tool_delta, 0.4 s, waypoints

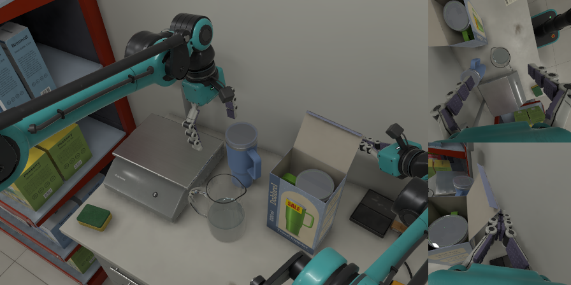R 314 742 666, -43 43 80, 88 0 47, 0. L -42 643 626, 11 99 -9, -64 0 -77, 116. Camera 1073, -5 73 68, 100 7 0

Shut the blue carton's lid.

R518436462516501493500 L500500500500500500500
